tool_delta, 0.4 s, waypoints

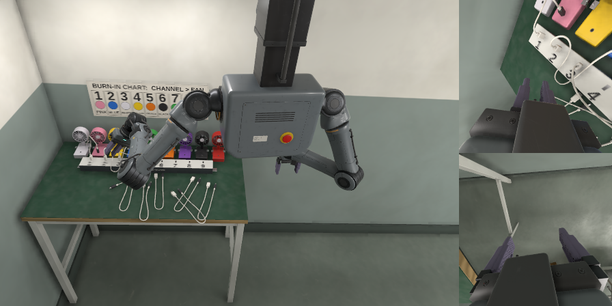R 372 1107 1237, 0 100 0, 99 0 15, 94. L -496 985 1171, -63 75 -18, 67 65 36, 25. Base. Camera 1133, 4 63 77, 100 -7 0

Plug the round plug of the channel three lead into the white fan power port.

R500500500 L472500505509495555500 B500500500
